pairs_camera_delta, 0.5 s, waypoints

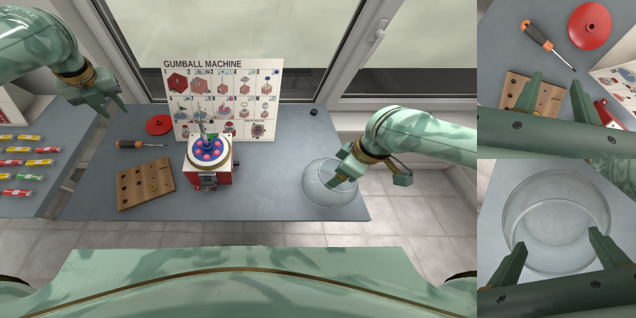R 299 48 481, 0 50 86, -70 61 -36, 85. L -369 -144 474, -11 35 93, 87 -42 26, 40. Base. Head 0 60. Camera 557, 0 -50 -86

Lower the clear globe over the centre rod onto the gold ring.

R: position x=-39 y=-46 z=-63 rotation rx=+0.5 ry=+0.2 rz=+0.6 grip=+4 | L: position x=+0 y=+0 z=+0 | base forward=+0 left=+0 turn_left=+0.0
